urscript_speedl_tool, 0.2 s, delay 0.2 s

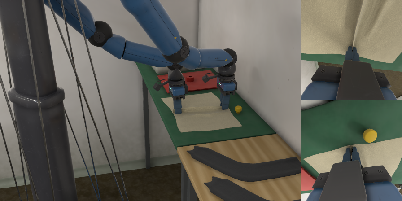R 302 731 1418, 0 100 0, 17 0 -99, 8. L 96 730 1386, 5 100 1, 17 0 -99, 2. Base. Camera 744, -1 44 90, 100 3 0

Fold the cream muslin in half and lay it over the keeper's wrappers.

speedl(in_tool([-0.007, -0.001, -0.149, 0.01, -0.01, 0.00]), a=5) # right
rq_move(244) # right
speedl(in_tool([0.001, 0.004, -0.130, -0.07, -0.07, 0.03]), a=5) # left
rq_move(255) # left
set_base([0.000, 0.000, 0.00])
